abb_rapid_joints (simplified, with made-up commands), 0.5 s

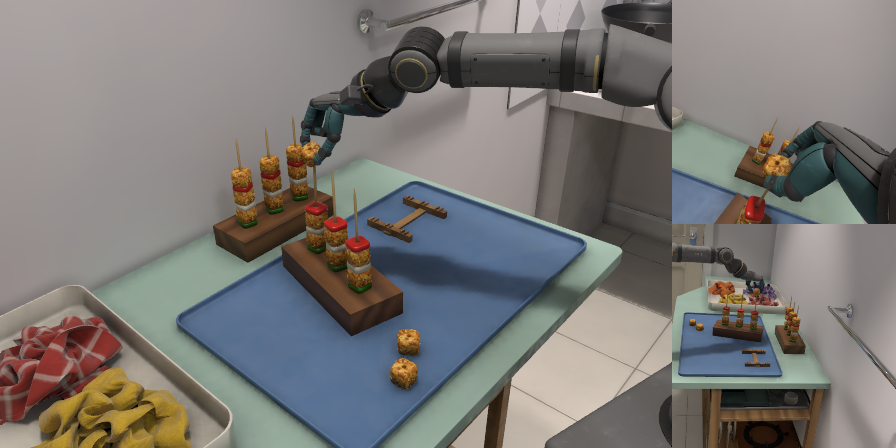R joints 12 26 49 76 -33 35 46, 589 259 215, 15 39 -91, 98 5 19, 12, tips 13 22 104, 12 56 105, 6 37 53. Torso joints 384. Base. Camera -141 634 578, 75 -42 -51, -51 -86 -5
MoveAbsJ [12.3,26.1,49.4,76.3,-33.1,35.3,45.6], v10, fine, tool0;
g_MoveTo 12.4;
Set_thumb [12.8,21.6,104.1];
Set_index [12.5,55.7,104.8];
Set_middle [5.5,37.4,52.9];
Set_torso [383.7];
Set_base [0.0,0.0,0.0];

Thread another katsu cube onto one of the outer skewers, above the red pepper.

MoveAbsJ [18.9,32.7,57.2,72.0,-24.2,38.9,43.8], v80, fine, tool0;
g_MoveTo 0.1;
Set_thumb [14.8,40.9,98.1];
Set_index [15.5,37.5,98.7];
Set_middle [5.5,37.5,52.7];
Set_base [0.1,-0.2,0.0];
